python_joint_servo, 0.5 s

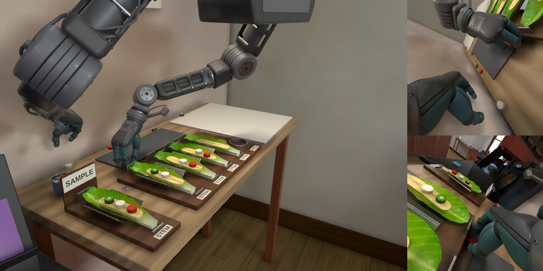R joints 24 1 -71 71 49 -49 -45, 306 182 23, 1 1 -100, -14 99 1, 15, tips 15 31 125, 24 59 126, 6 61 125, -10 40 60. L joints -4 51 -24 98 78 -36 -90, 467 296 95, 49 7 -87, -14 99 0, 21, tips 15 -21 125, 15 -72 126, 7 -44 74, -10 -40 66. Torso joints 582. Base. Camera -430 745 479, 57 -73 -37, -78 -62 2
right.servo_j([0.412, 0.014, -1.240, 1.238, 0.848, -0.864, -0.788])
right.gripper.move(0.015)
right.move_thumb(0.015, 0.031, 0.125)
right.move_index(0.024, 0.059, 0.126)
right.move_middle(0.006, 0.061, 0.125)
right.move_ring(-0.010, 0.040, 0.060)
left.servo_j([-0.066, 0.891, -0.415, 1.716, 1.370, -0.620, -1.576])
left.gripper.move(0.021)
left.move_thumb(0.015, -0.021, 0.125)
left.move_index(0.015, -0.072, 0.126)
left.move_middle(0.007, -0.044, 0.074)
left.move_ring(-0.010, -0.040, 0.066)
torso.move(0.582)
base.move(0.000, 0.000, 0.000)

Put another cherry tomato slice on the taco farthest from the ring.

right.servo_j([0.382, 0.100, -1.246, 1.568, 0.705, -1.017, -0.542])
right.gripper.move(0.000)
right.move_thumb(0.016, 0.038, 0.123)
right.move_index(0.023, 0.054, 0.125)
right.move_middle(0.006, 0.058, 0.124)
right.move_ring(-0.010, 0.041, 0.059)
left.servo_j([-0.067, 0.891, -0.416, 1.717, 1.369, -0.620, -1.576])
left.gripper.move(0.022)
left.move_middle(0.007, -0.044, 0.073)
